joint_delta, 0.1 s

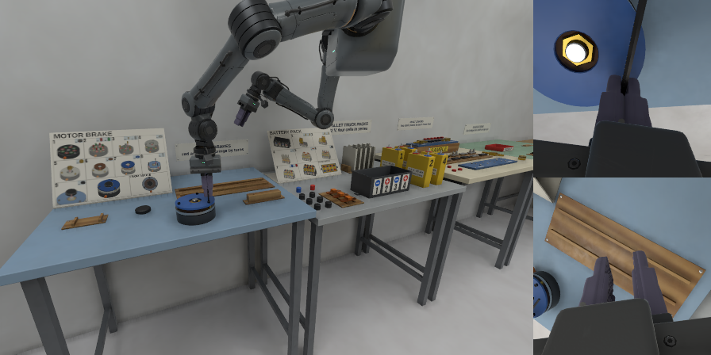R joints 0 4 -15 125 -20 -96 64, 463 -134 1127, 48 3 -88, -40 -88 -25, 22. L joints 72 34 -111 74 -57 -6 54, 502 263 936, -1 0 -100, -97 -23 1, 5. Torso joints 637. Base. Camera 247 1026 1238, 7 -95 -31, -100 -8 0

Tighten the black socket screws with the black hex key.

R500499501500500499499500 L505499485502514508428496 B500500500
